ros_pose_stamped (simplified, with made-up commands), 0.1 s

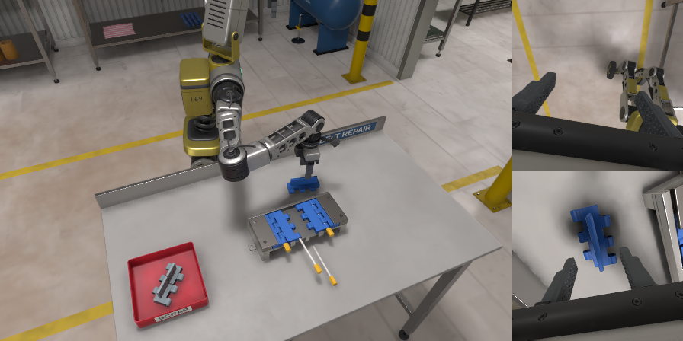R 302 -393 97, 0 0 -100, 4 -100 0, 59. L 294 416 345, 0 0 -100, 0 -100 0, 110. Base. Camera 23 -1255 985, 8 70 -71, 99 -12 0
right_pose: {position: {x: 0.3020, y: -0.3926, z: 0.0975}, orientation: {x: -1.000, y: -0.019, z: 0.002, w: 0.001}}
right_gripper: {position: 0.0595}
left_pose: {position: {x: 0.2940, y: 0.4158, z: 0.3454}, orientation: {x: -1.000, y: 0.000, z: 0.000, w: 0.000}}
left_gripper: {position: 0.1100}
base: {forward: 0.0000, left: 0.0000, turn_left: 0.000}

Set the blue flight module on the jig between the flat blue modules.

right_pose: {position: {x: 0.3019, y: -0.3926, z: 0.0925}, orientation: {x: -1.000, y: -0.019, z: -0.002, w: 0.000}}
right_gripper: {position: 0.0365}
